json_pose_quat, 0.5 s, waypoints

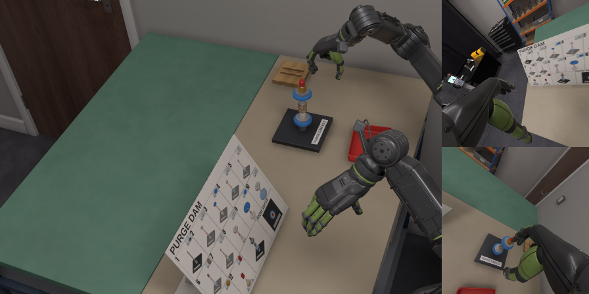R 345 -486 296, 0 1 -100, 71 -70 0, 60, tips 15 9 124, 24 84 125, 7 84 126, -10 40 66, -21 39 60. L 525 75 364, 0 0 -100, -100 0 0, 96, tips 15 12 123, 21 -106 124, 4 -106 125, -13 -107 122, -28 -104 102. Base. Camera 838 887 1459, -8 -71 -70, -97 21 -10
{"right": {"position": [0.345, -0.486, 0.296], "rotation": [0.003, -0.923, -0.384, -0.002], "gripper": 0.060, "thumb": [0.015, 0.009, 0.124], "index": [0.024, 0.084, 0.125], "middle": [0.007, 0.084, 0.126], "ring": [-0.010, 0.040, 0.066], "little": [-0.021, 0.039, 0.060]}, "left": {"position": [0.525, 0.075, 0.364], "rotation": [0.000, -0.707, 0.707, 0.001], "gripper": 0.096, "thumb": [0.015, 0.012, 0.123], "index": [0.021, -0.106, 0.124], "middle": [0.004, -0.106, 0.125], "ring": [-0.013, -0.107, 0.122], "little": [-0.028, -0.104, 0.102]}, "base": [0.000, 0.000, 0.000]}

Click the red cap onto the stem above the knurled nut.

{"done": true}
